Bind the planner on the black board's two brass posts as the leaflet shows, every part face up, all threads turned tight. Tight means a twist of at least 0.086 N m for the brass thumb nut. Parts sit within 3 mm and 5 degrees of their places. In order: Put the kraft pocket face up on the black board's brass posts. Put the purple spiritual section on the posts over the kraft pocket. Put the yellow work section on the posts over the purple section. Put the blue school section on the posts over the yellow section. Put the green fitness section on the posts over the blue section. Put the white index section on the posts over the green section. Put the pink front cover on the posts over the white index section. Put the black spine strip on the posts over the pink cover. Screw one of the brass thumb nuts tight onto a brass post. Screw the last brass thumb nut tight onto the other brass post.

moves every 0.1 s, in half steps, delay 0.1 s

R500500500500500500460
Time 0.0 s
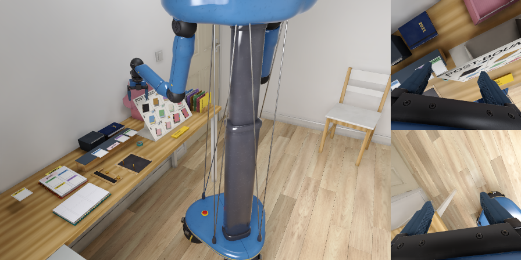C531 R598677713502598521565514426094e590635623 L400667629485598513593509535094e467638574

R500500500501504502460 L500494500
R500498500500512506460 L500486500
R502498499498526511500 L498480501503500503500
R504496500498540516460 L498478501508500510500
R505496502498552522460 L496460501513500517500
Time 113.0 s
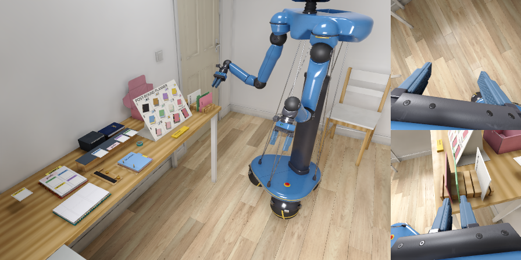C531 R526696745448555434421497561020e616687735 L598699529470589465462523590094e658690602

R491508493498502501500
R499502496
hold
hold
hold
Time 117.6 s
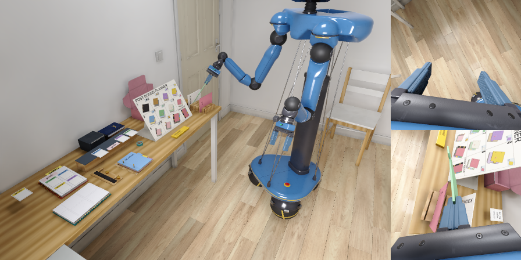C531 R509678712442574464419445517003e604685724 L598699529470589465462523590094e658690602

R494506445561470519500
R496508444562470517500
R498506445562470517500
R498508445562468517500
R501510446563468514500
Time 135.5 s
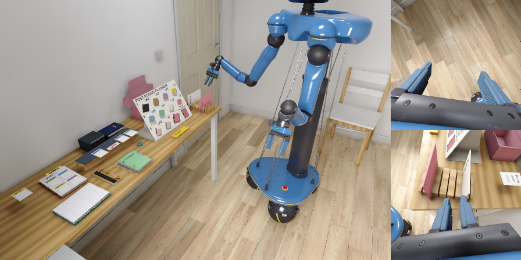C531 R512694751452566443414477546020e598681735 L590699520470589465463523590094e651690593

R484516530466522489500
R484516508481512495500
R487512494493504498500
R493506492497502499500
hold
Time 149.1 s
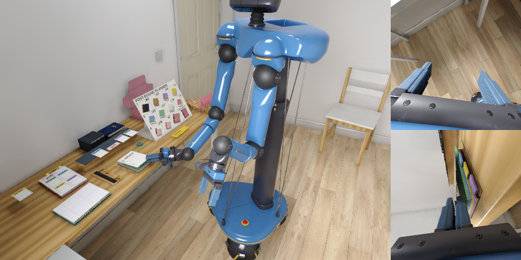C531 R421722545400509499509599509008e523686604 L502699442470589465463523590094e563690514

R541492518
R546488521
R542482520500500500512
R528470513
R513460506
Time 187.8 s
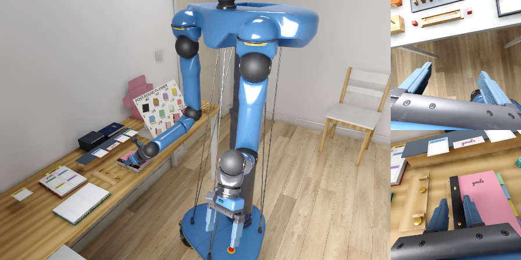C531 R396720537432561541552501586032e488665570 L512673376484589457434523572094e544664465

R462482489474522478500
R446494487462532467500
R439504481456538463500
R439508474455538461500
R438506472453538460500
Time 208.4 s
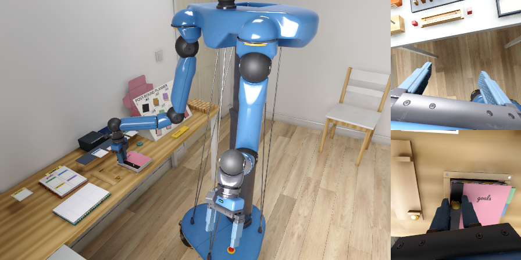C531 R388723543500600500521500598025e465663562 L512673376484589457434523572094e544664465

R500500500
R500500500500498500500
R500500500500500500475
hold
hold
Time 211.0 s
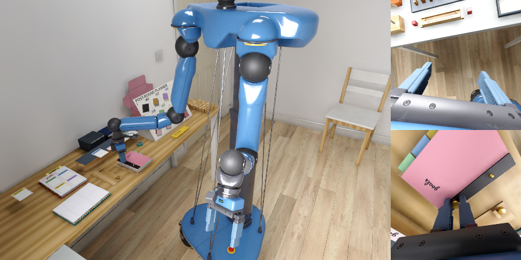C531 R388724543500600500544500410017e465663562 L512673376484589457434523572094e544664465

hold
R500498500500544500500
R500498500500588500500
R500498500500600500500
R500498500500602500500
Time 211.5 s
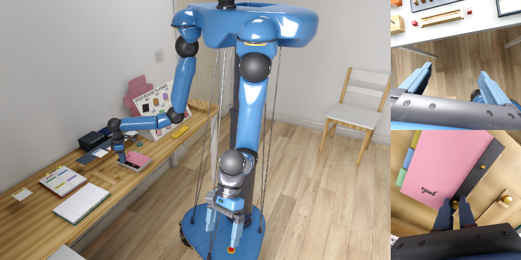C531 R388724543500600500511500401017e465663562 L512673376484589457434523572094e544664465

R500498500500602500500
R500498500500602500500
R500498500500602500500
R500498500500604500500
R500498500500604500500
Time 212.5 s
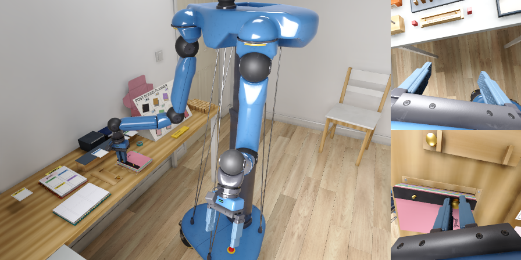C531 R388724543500600499404500528017e465663562 L512673376484589457434523572094e544664465

R500498500500604500500
R500498500502596499510
R500498500502560499508
R500498500500520500500
hold
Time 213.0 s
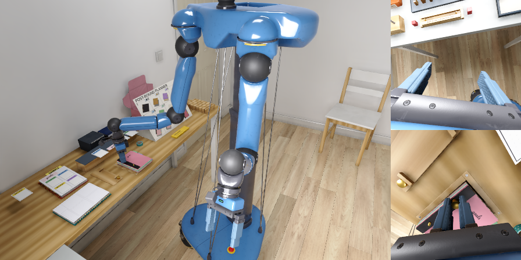C531 R388724543500600500457500590019e465663562 L512673376484589457434523572094e544664465

R503500501500492500500
R503500501500454500500
R500500500500414500500
R500500500500396500500
R500500500500392500500
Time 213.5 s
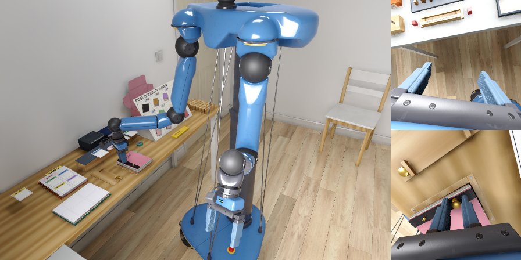C531 R388724543500600500430500571025e465663562 L512673376484589457434523572094e544664465

R500500500500392500500
R500500500500392500500
R500500500500392500500
R500500500500392500500
R501498502500392500500
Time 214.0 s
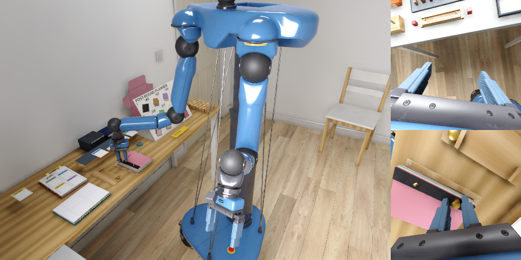C531 R388724543500600500403500476025e465663562 L512673376484589457434523572094e544664465

R503498501500392500500
R502500499500392500500
R500500500500392500500
R500500500500392500500
R500500500500394500500
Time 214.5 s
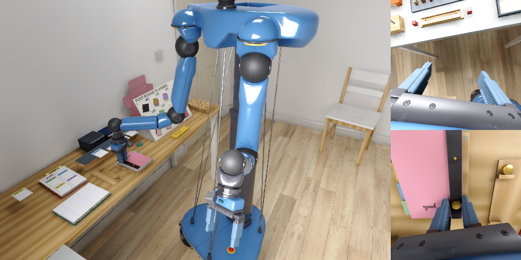C531 R388724543500600500471500404025e466663562 L512673376484589457434523572094e544664465

R500500500500392500500
R500498500500392500500
R500498500502392499500
R500500500502392499500
R500500500500392500500
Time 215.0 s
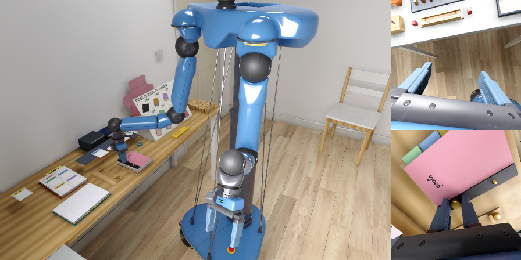C531 R388724543500600500568500426025e465663562 L512673376484589457434523572094e544664465

R500500500500400500500
R500500500500438500500
hold
hold
R501498502500500500475
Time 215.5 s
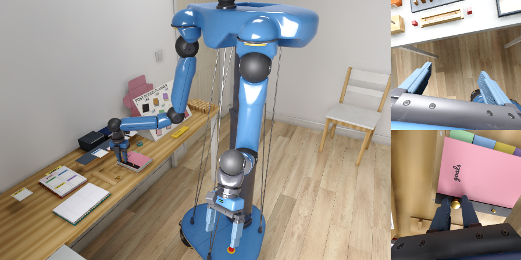C531 R388724543500600500599500486025e465663562 L512673376484589457434523572094e544664465

hold
R500500500
hold
hold
hold
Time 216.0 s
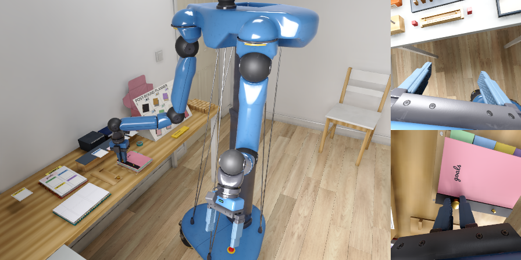C531 R388724543500600500599500486017e465663562 L512673376484589457434523572094e544664465

R500500500500508500500
R500500500500544500500
R500500500500584500500
R500500500500600500500
R500500500500604500500
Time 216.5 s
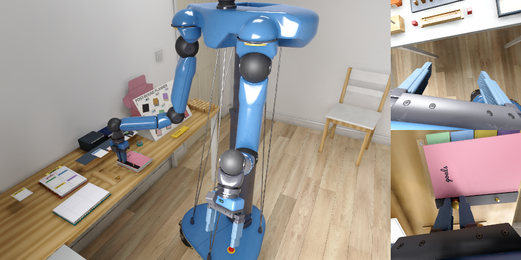C531 R388724543500600500584500446017e465663562 L512673376484589457434523572094e544664465

R500500500500604500500
R500500500500604500500
R500500500500606500500
R500500500500604500500
R500500500500604500500
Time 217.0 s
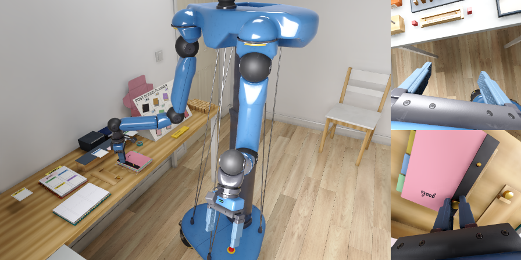C531 R388724543500600500501500400017e465663562 L512673376484589457434523572094e544664465

R500500500500604500500
R500500500500604500500
R500500500500606500500
R501500502500606500500
R501500502500604500500
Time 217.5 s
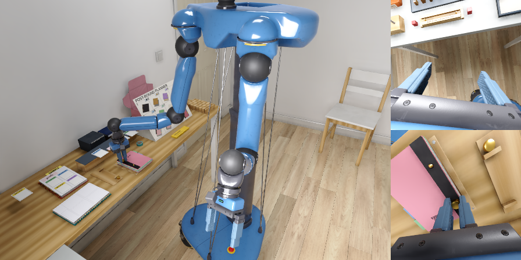C531 R388724543500600500417500445017e465663562 L512673376484589457434523572094e544664465

R500500500500604500500
R500498500500606500500
R500498500500606500500
R500500500500606500500
R500500500500604500500
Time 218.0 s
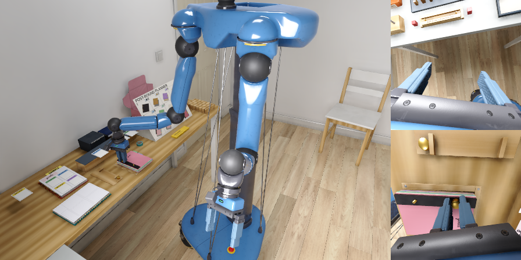C531 R388724543500600499408500540017e465663562 L512673376484589457434523572094e544664465

R500500500502600499500
R501500502502574499500
R500500500500544500500
R500500500500526500500
R500500500500514500500
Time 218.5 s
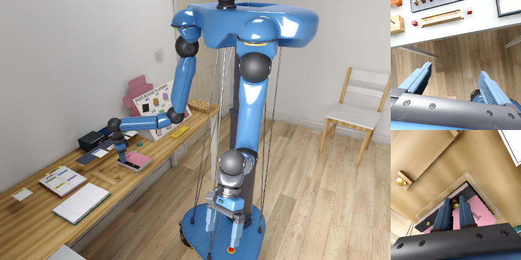C531 R388724543500600500454500589017e465663562 L512673376484589457434523572094e544664465

hold
hold
R500500500500502500510
hold
hold
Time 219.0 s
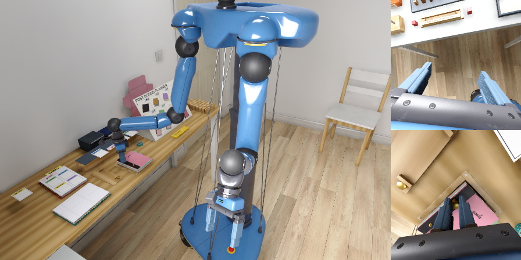C531 R388724543500600500458500591016e465663562 L512673376484589457434523572094e544664465

hold
hold
hold
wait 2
R500498500500456500500
R500498500500412500500
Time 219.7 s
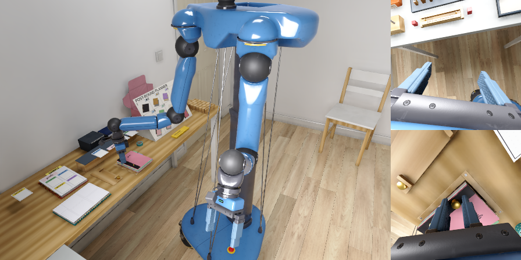C531 R388724543500600500454500589026e465663562 L512673376484589457434523572094e544664465

R500500500500398500500
R500500500500398500500
R500500500500398500500
R501500502498398501500
R503500501500398500500
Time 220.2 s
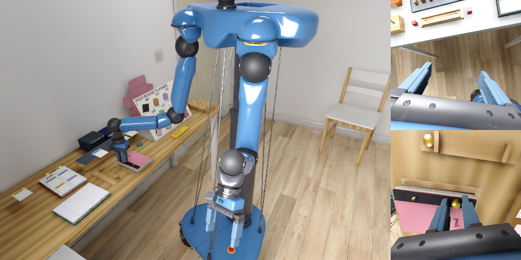C531 R388724543500600500401500512026e465663562 L512673376484589457434523572094e544664465

R502498499500404500500
R500498500500440500500
hold
R500500500
R500500500500500500473
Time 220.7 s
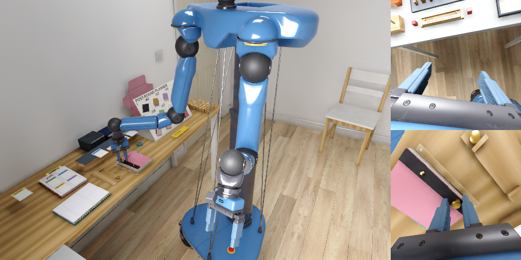C531 R388724543500600500409500458026e465663562 L512673376484589457434523572094e544664465

hold
hold
hold
hold
hold
R500500500500508500500
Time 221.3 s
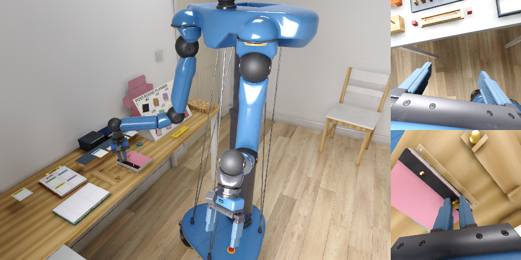C531 R388724543500600500409500458016e465663562 L512673376484589457434523572094e544664465

R500500500500540500500
R500500500500574500500
R500500500500590500500
R500500500500592500500
R500500500500594500500
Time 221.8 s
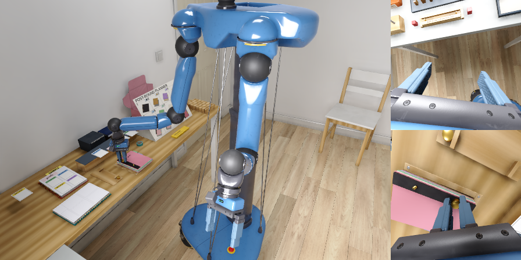C531 R388724543500600500400500503018e465663562 L512673376484589457434523572094e544664465

R500500500500594500500
R500500500500592500500
R500500500500588500500
R500500500500568500500
R501498502500544500500
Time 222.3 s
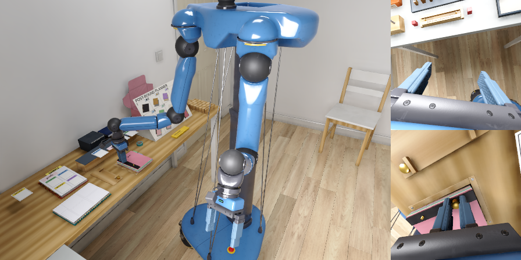C531 R388724543500600500438500578018e465663562 L512673376484589457434523572094e544664465

R501498502500524500500
R500498500500514500500
hold
hold
R500500500500500500510
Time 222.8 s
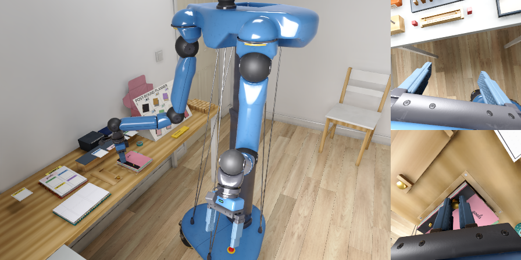C531 R388724543500600500458500591017e465663562 L512673376484589457434523572094e544664465

R500500500500500500509
hold
hold
hold
hold
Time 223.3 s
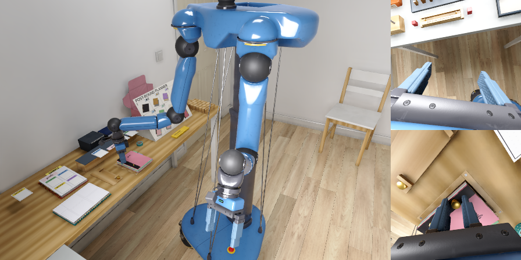C531 R388724543500600500458500591026e465663562 L512673376484589457434523572094e544664465

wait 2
R500488500
R502478499500496500500
R501472497503482497500
R502474495506468493500
R503484490508450488500
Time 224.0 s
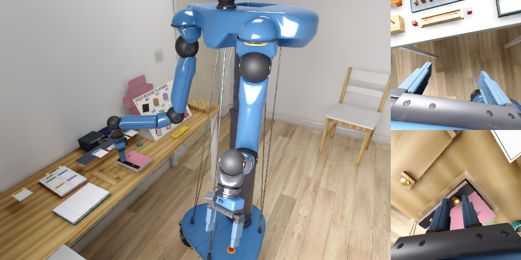C531 R388720542501600501453500588026e465663562 L512673376484589457434523572094e544664465

R503496490511436485500
R503504490513428482500
R502508489513426482500
R502508489513426482500
R503506490513426482500
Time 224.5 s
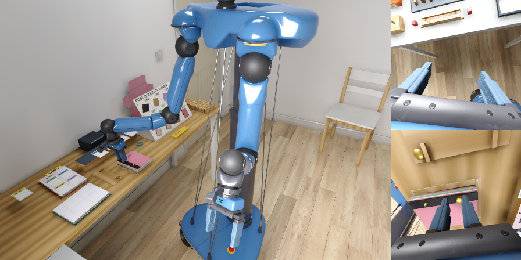C531 R388719540511598515411503546026e458661557 L512673376484589457434523572094e544664465

R503502490514428480500
R505502490514428475500
R505500490514428475500
R505500490516430475500
R503500490516430475500
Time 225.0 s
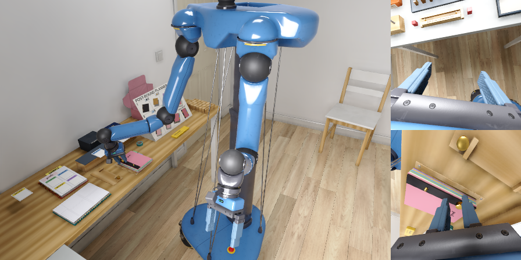C531 R389720537512592537405521479026e453658551 L512673376484589457434523572094e544664465

R503500490515430473500
R505498490517430472500
R504496488521432471500
R505496490522434468500
R505494490523434465500
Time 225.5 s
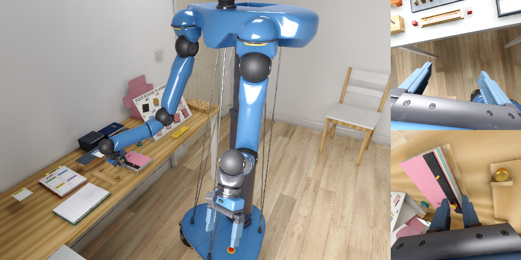C531 R390720534504581558446550433026e453657544 L512673376484589457434523572094e544664465

R506494487524434467500
R503492486524436467500
R503494486526436467500
R502494484528436466500
R502496484528436466500
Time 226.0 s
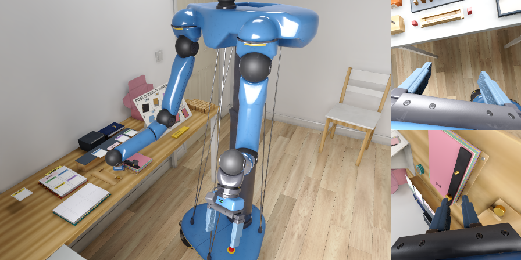C531 R391718530486567573511574434026e456656540 L512673376484589457434523572094e544664465

R500496483529438465500
R500498483529438465500
R499498481529438465500
R498498479532438466500
R498498477532438466500
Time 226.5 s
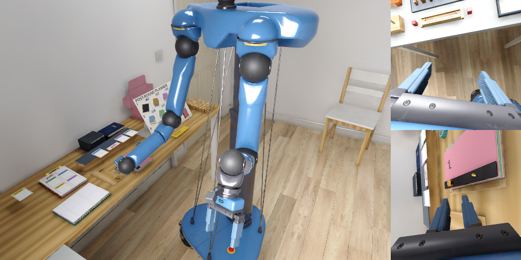C531 R392717525461555574565573480026e463659540 L512673376484589457434523572094e544664465

R500502478531440464500
R500502477531440464500
R500502477534440466500
R501502476534440466500
R501504474534440466500
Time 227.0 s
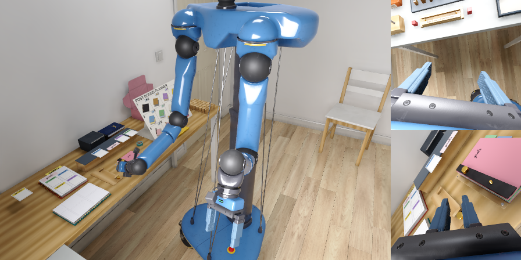C531 R391718518438551560578544543026e471662545 L512673376484589457434523572094e544664465

R503506473534442466500
R502510478529448470500
R502516484525458475500
R503520490516474485500
R500520496506488493500
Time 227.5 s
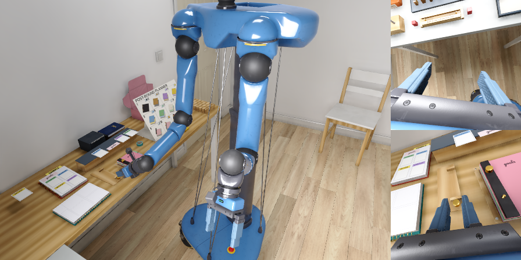C531 R392720512428556541552505585026e476664552 L512673376484589457434523572094e544664465

R499512498503496497500
hold
hold
hold
R497502503
R491506505
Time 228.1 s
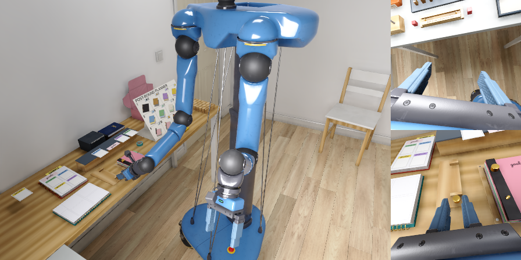C531 R392723511428557539547500588026e476664552 L512673376484589457434523572094e544664465

R486510508
R482514509
R482514509
R485512510
R490508506
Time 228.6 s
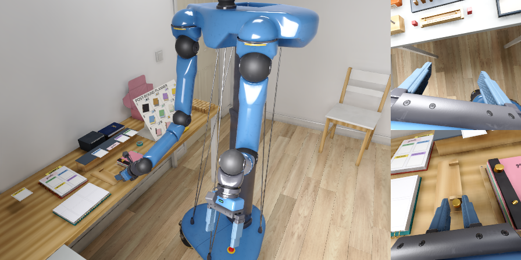C531 R388726513428557539548500588026e474663551 L512673376484589457434523572094e544664465

R493504503
hold
hold
R501500502498500501474
hold
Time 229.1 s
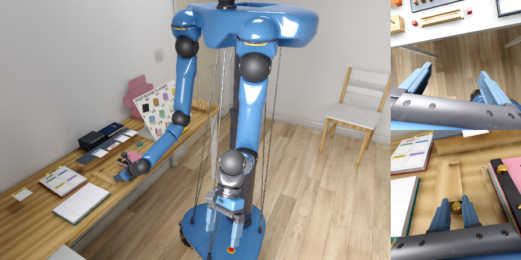C531 R386727514428557539547500588026e473663550 L512673376484589457434523572094e544664465

hold
hold
hold
hold
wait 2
R506492498
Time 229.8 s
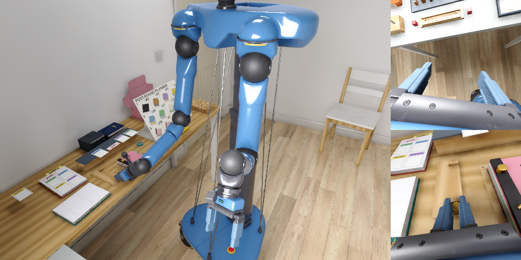C531 R386727515428557539547501588017e473663551 L512673376484589457434523572094e544664465

R510484498500496500500
R515472507500484500500
R523462521500470500500
R532462544500450500500
R536466559500436500500
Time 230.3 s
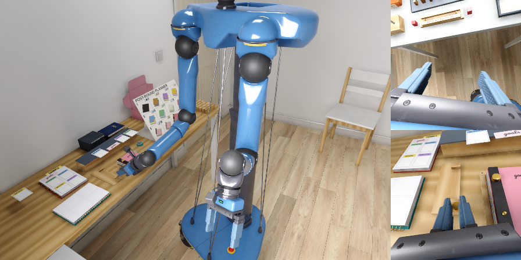C531 R390721517423558526532500595017e481665560 L512673376484589457434523572094e544664465

R536472561501434502500
R533480552501440502500
R524492534501458502500
R513500517499478503500
R505502507
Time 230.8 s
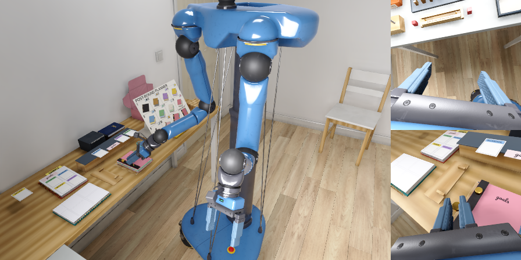C531 R399716530420558485482500598017e508661584 L512673377484589457434523572094e544664465

R501502502500498500500
hold
hold
hold
hold
